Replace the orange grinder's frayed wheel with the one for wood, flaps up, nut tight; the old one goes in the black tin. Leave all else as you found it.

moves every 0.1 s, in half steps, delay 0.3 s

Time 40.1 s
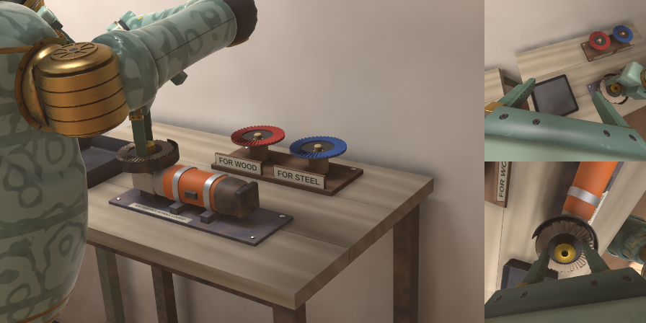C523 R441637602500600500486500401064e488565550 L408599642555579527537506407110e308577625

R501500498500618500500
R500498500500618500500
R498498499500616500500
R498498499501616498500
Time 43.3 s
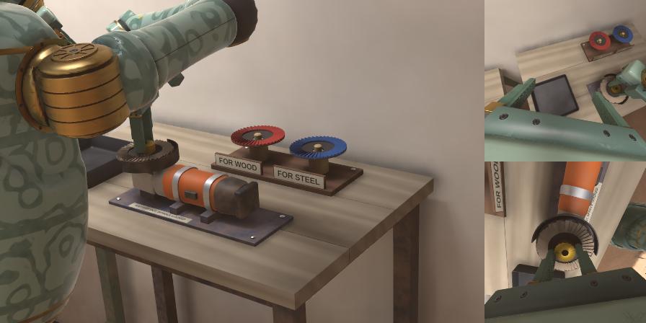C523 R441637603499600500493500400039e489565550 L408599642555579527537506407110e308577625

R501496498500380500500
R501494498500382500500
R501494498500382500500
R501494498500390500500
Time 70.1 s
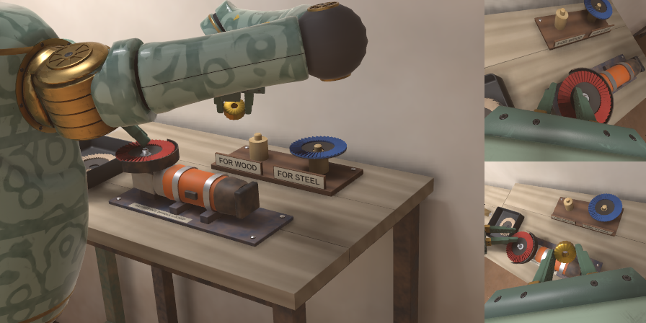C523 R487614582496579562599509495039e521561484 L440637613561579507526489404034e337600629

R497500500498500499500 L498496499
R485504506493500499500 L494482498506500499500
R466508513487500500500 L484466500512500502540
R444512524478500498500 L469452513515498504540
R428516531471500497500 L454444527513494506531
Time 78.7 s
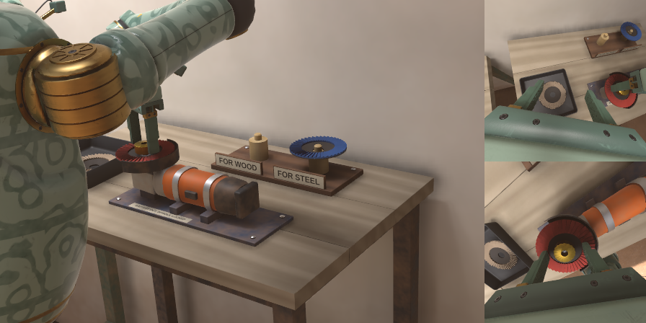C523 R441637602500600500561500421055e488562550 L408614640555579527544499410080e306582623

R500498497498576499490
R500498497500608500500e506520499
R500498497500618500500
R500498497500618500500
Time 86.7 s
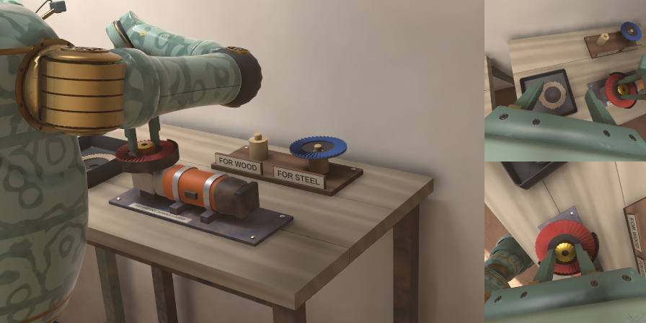C523 R441637602500600500587500549038e488590548 L408614640555579527544499410080e306582623

hold
R500500497500500500510
hold
R501500498500498500500
hold
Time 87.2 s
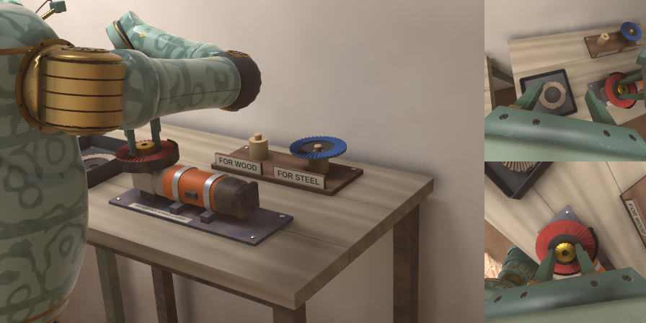C523 R441637602500600500589500545038e488591548 L408614640555579527544499410080e306582623

R500498500500492500516
R498496499500450500500
R498496499500404500500
R500498500500386500500
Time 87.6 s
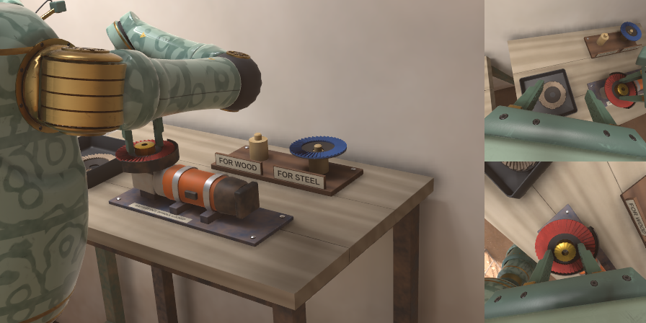C523 R441637602500600500589500545048e488591548 L408614640555579527544499410080e306582623

R500498500500384500500
R501498498500384500500
R501498498500384500500
R498500499500382500500
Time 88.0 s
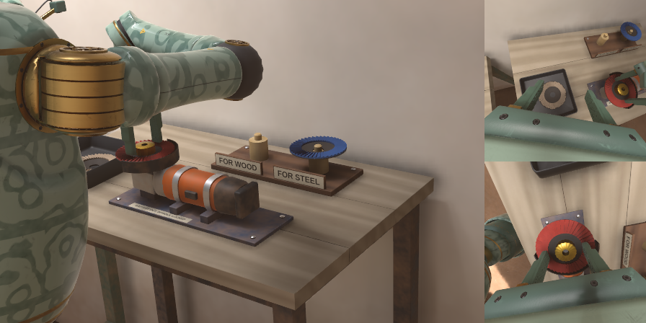C523 R441637602500600500548500588064e489585548 L408614640555579527544499410080e306582623

R498500499500382500500
R500498500500384500500e503480500
R500498500500384500500
R500498500500384500500
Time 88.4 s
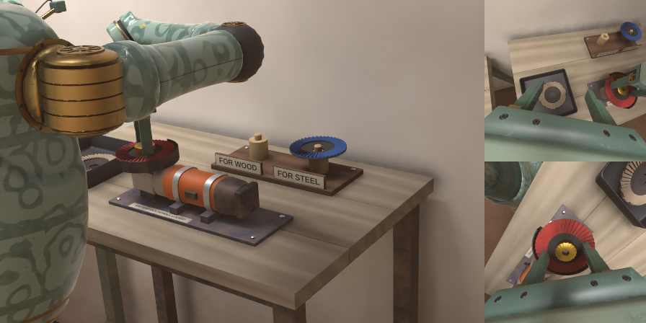C523 R441637602500600500461500592064e490578549 L408614640555579527544499410080e306582623

R498498499500382500500
R498498499499382502500
R501500498499384502500
R501500498500384500500
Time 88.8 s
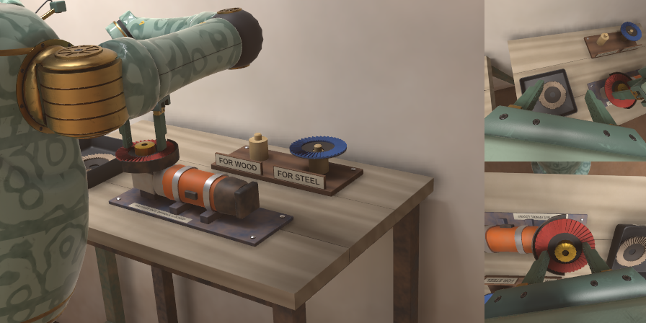C523 R441637602500600500404500527064e490573549 L408614640555579527544499410080e306582623

R498498499502382501500
R498498499500382500500
R500498500500384500500
R500498500500384500500
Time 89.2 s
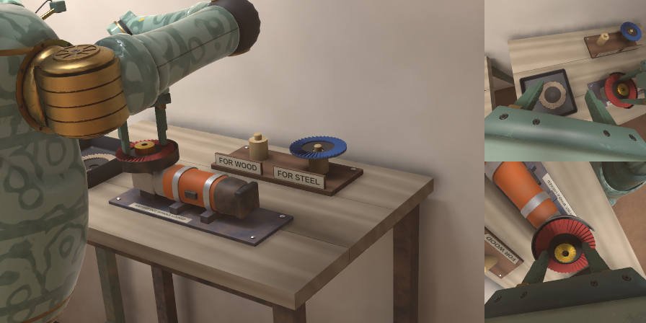C523 R441637602500600500419500442064e489568550 L408614640555579527544499410080e306582623

R500498500500382500500e497492500
R498500499500382500500
R500500497500392500460
R501500498500432500460
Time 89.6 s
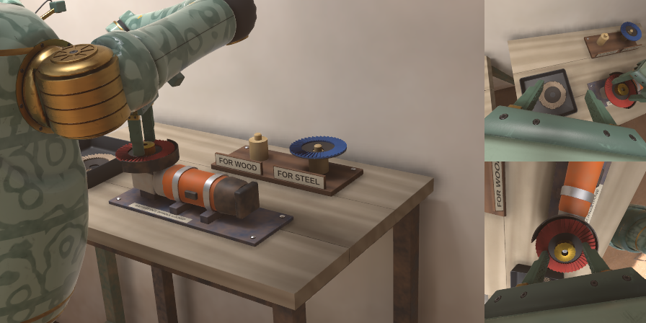C523 R441637602500600500495500400064e488564550 L408614640555579527544499410080e306582623

R500498500500476500460
R501498498500498500490
R501498498500510500490
R501498498500550500490
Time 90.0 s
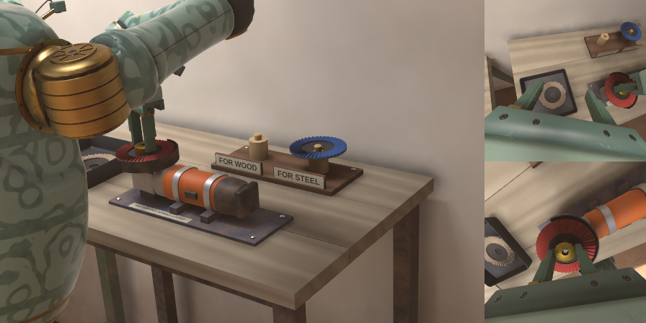C523 R441637602500600500564500423039e487562550 L408614640555579527544499410080e306582623

R501498498500594500500
R501498498500616500500
R501498498500620500500
R501498498500620500500
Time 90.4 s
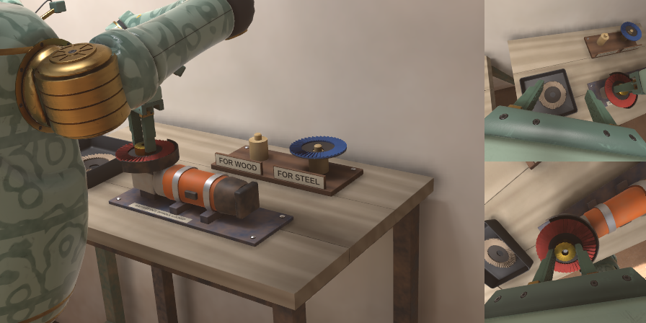C523 R441637602500600500552500415039e488562550 L408614640555579527544499410080e306582623

R501498498500620500500
R501498496500620500500
R501498496500618500500e507526498
R501498496500618500500
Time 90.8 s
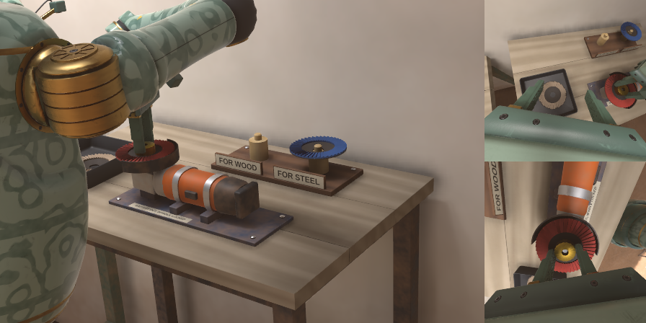C523 R441637603500600500467500406039e488565550 L408614640555579527544499410080e306582623

R500498497500620500500
R500498497500620500500
R500498497500620500500
R500498497500618500500
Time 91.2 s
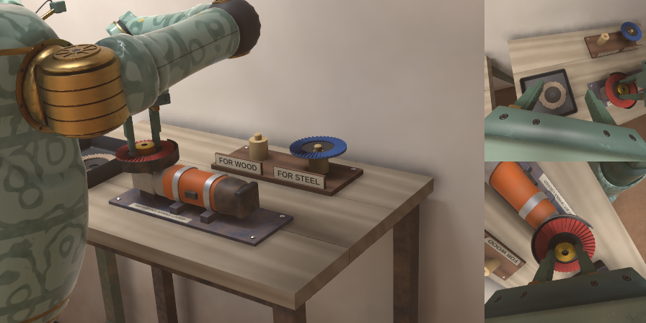C523 R441637603500600500406500466039e489570550 L408614640555579527544499410080e306582623

R500498497500618500500
R498498496500618500500
R498498496500618500500
R498498496499618502500
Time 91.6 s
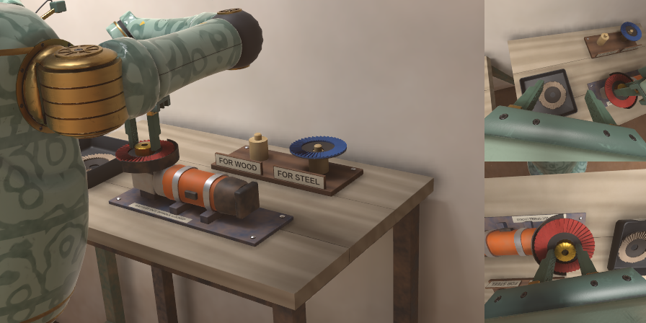C523 R441637603500600500416500553039e490575549 L408614640555579527544499410080e306582623

R498498496500618503500e498536496
R500498497500616500500
R500498497500616500500
R498498499502618501500
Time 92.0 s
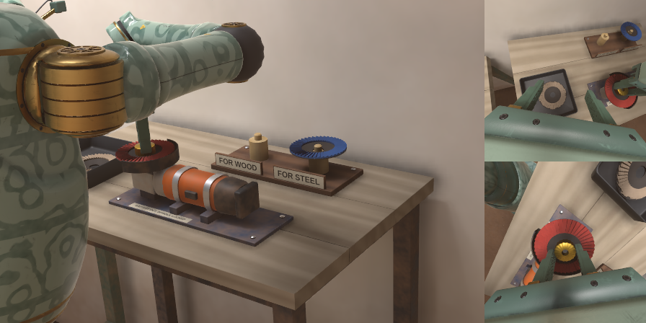C523 R441637603500600500490500599039e490580549 L408614640555579527544499410080e306582623

R498498499502610501500
R498498499500568500500
R498498499500524500500
hold
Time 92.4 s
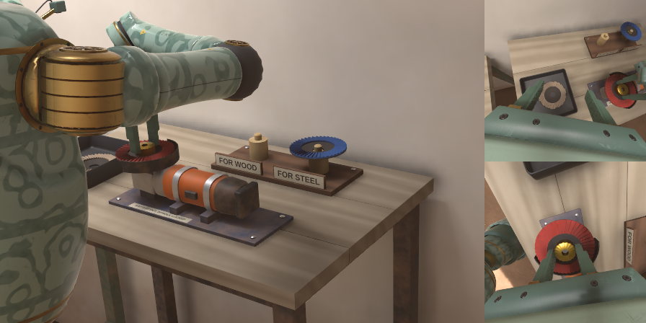C523 R441637602500600500571500570039e489587548 L408614640555579527544499410080e306582623

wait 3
R500498497
hold
hold
R500498497500500500510
R500498497500500500509
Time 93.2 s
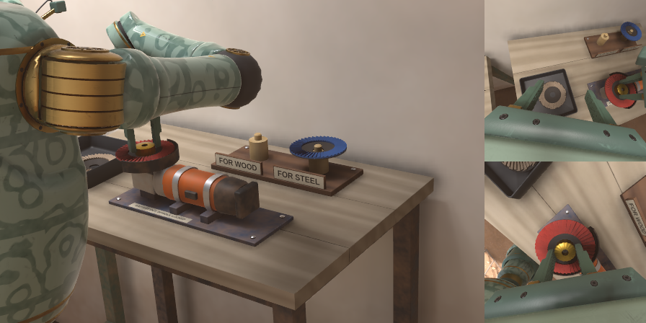C523 R441637602500600500589500545039e488590548 L408614640555579527544499410080e306582623

hold
hold
R500498500500490500516
R498498499500450500500
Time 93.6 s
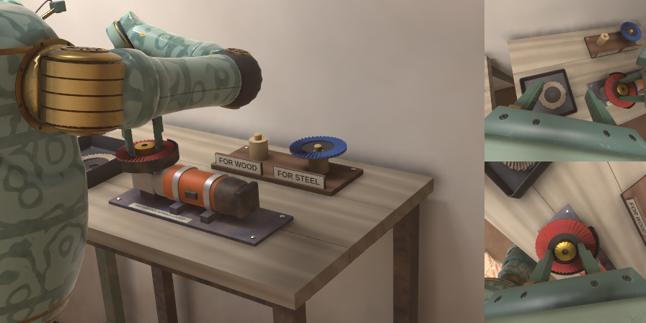C523 R441637602500600500589500545048e489590548 L408614640555579527544499410080e306582623

R498498499500406500500
R500496500500386500500
R500498500500384500500e504476501
R500500500500384500500
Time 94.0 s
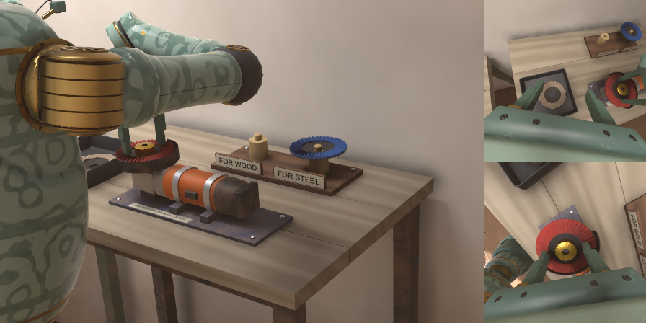C523 R441637602500600500574500567064e489588548 L408614640555579527544499410080e306582623

R500500497500384500500
R500498497500382500500
R500498500500382500500
R500498500500384500500
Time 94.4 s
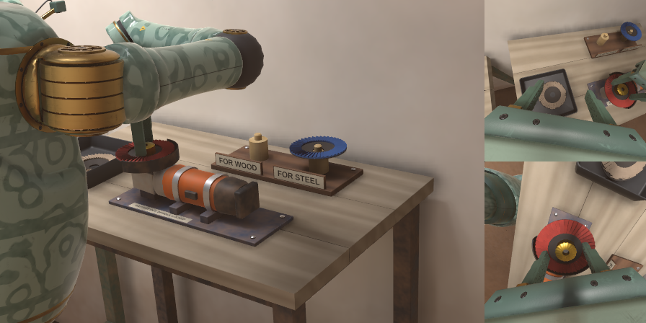C523 R441637602500600500494500600064e490582549 L408614640555579527544499410080e306581623

R500498500500384500500
R498498499499382502500
R498498499499382502500
R500498500502384501500
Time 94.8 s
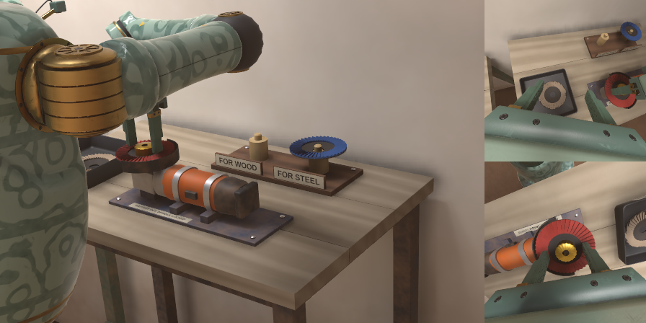C523 R441637602500600500418500557064e490575549 L408614640555579527544499410080e306581623

R500498500502384501500e500486500
R501500498500382500500
R500500497500382500500
R498498499500384500500
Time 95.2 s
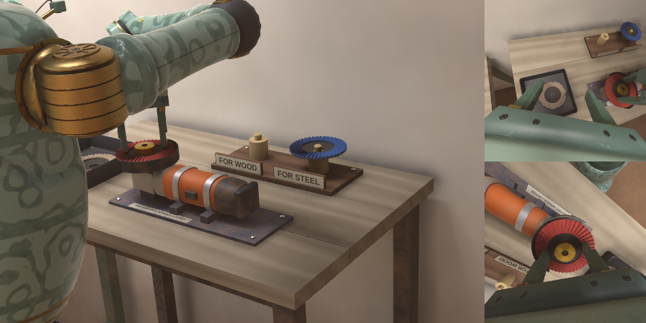C523 R441637602500600500408500461064e489569549 L408614640555579527544499410080e306582623

R498498499500384500500
R500498500500382500500
R500500500500382500500
R500498500500384500500
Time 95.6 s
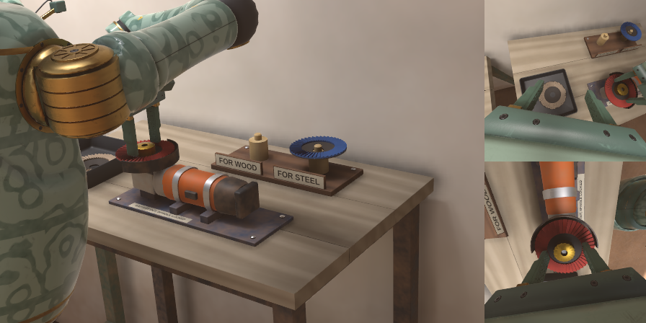C523 R441637602500600500462500407064e489566550 L408614640555579527544499410080e306582623

R501498498500392500460
R500498500500432500460
R498500499500476500460
R500500497499498502490
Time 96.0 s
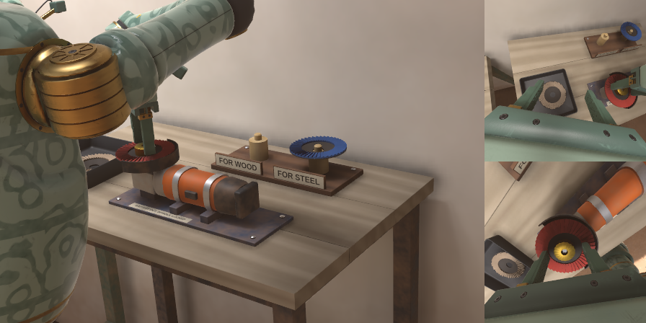C523 R441637602500600500548500413064e487562550 L408614640555579527544499410080e306582623

R500500497499510502490
R500500497500550500490
R500500497498594499500e507518498
R500500497500614500500
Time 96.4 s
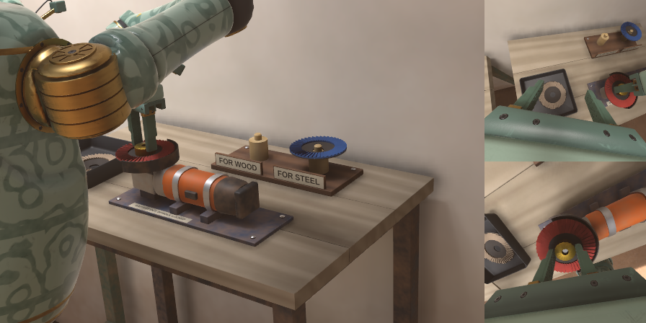C523 R441637602500600500564500423039e487561550 L408614640555579527544499410080e306582623

R500500497500620500500
R500500497500620500500
R501500496500618500500
R501500496500618500500
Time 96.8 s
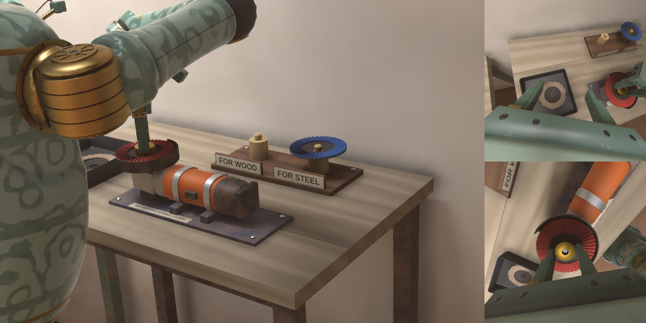C523 R441637603500600500501500400039e488564550 L408614640555579527544499410080e306582623

R501500496500620500500
R499500494500620500500
R499500494499620502500
R499500494499618502500
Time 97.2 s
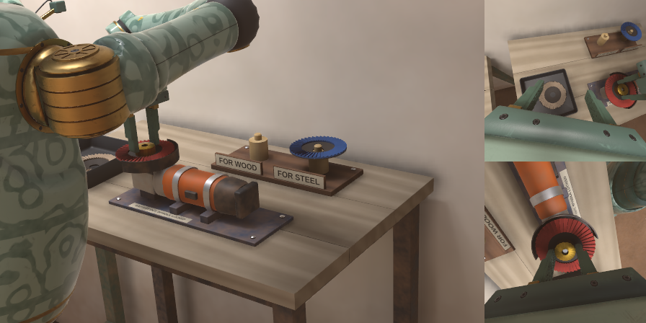C523 R441637603500600500422500437039e489567550 L408614640555579527544499410080e306582623

R499500494499618502500
R499500494499620502500e503532497
R498500496499620502500
R498500496499618502500
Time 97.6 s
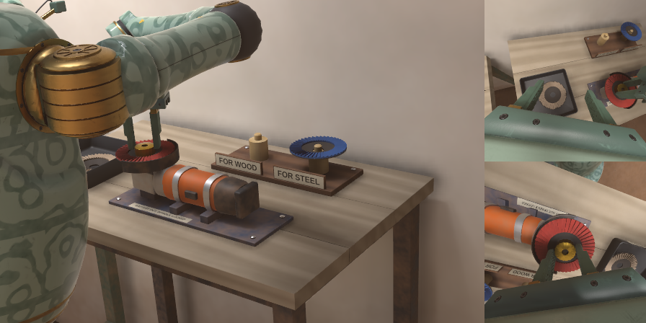C523 R441637603500600501402500522039e490571549 L408614640555579527544499410080e306582623

R498500496499618502500
R498500496502620501500
R498500496500620500500
R498500496500618500500
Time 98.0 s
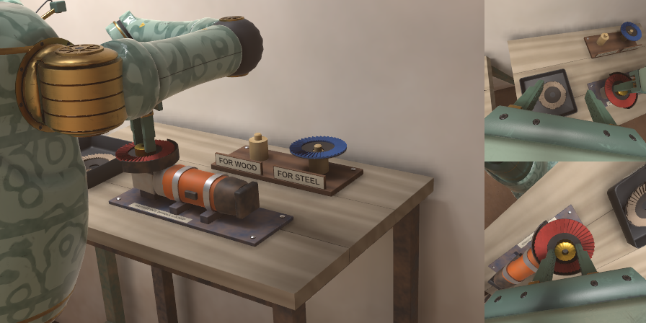C523 R441637603501600500456500590039e490577549 L408614640555579527544499410080e306581623

R498500496502618501500
R498500496502620501500e497542495
R498500496502612501500
R498500496500570500500
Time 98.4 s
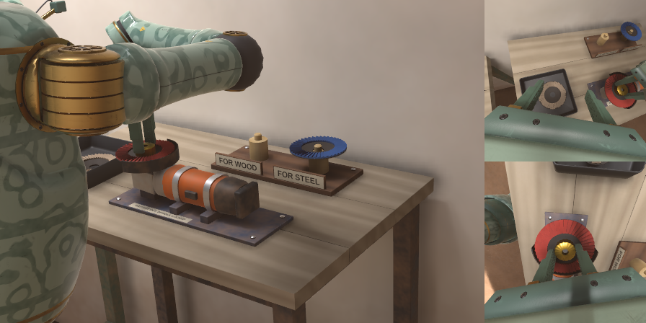C523 R441637602501600500553500585039e489584548 L408614640555579527544499410080e306581623

R500500497499528502500
hold
hold
R500500497500502500510
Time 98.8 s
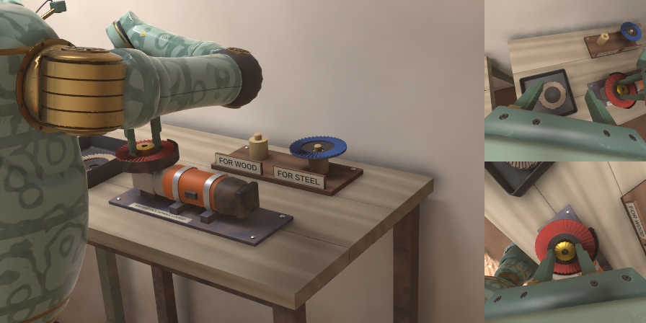C523 R441637602500600500588500547039e489589548 L408614640555579527544499410080e306582623

R498500499500502500509
R498500499
R498498499500500500500
R501498498500492500516
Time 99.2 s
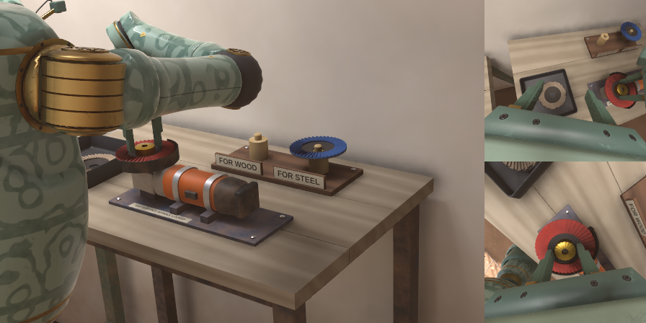C523 R441637602500600500589500546048e489590548 L408614640555579527544499410080e306582623

R500498500500452500500
R500498500500408500500
R500498500500390500500
R500500497500394500460
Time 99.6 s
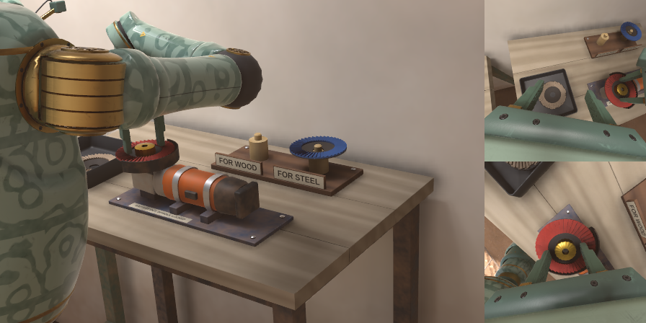C523 R441637602500600500585500552063e489590548 L408614640555579527544499410080e306582623

R500500497500434500460
R500498500500478500460
R498498496500498500490
R498498496500508500490
